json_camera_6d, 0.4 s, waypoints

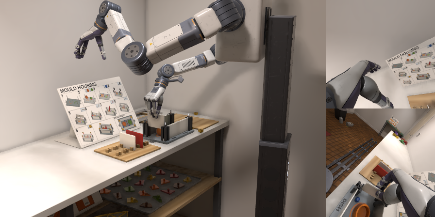R -35 32 2049, 1 98 21, -59 18 -79, 0, tips 15 38 124, 23 52 126, 6 53 125, -10 43 56, -22 42 51. L -307 -227 1857, 0 97 25, 91 10 -39, 96, tips 15 12 123, 21 -106 124, 4 -106 125, -13 -107 122, -28 -104 102. Base. Camera 666, 0 -97 -25
{"right": {"position": [-0.035, 0.032, 2.049], "rotation": [0.807, 0.122, -0.578, -0.591, 0.177, -0.787], "gripper": 0.000, "thumb": [0.015, 0.038, 0.124], "index": [0.023, 0.052, 0.126], "middle": [0.006, 0.053, 0.125], "ring": [-0.010, 0.043, 0.056], "little": [-0.022, 0.042, 0.051]}, "left": {"position": [-0.307, -0.227, 1.857], "rotation": [0.405, -0.224, 0.886, 0.914, 0.101, -0.392], "gripper": 0.096, "thumb": [0.015, 0.012, 0.123], "index": [0.021, -0.106, 0.124], "middle": [0.004, -0.106, 0.125], "ring": [-0.013, -0.107, 0.122], "little": [-0.028, -0.104, 0.102]}, "base": [0.000, 0.000, 0.000]}

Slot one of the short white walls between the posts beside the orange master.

{"right": {"position": [-0.036, 0.064, 2.057], "rotation": [0.807, 0.134, -0.576, -0.591, 0.175, -0.787], "gripper": 0.000, "thumb": [0.017, 0.058, 0.115], "index": [0.021, 0.041, 0.120], "middle": [0.005, 0.044, 0.120], "ring": [-0.011, 0.043, 0.056], "little": [-0.021, 0.042, 0.051]}, "left": {"position": [-0.306, -0.228, 1.857], "rotation": [0.405, -0.225, 0.886, 0.914, 0.100, -0.392], "gripper": 0.096, "thumb": [0.015, 0.012, 0.123], "index": [0.021, -0.106, 0.124], "middle": [0.004, -0.106, 0.125], "ring": [-0.013, -0.107, 0.122], "little": [-0.028, -0.104, 0.102]}, "base": [0.000, 0.000, 0.000]}
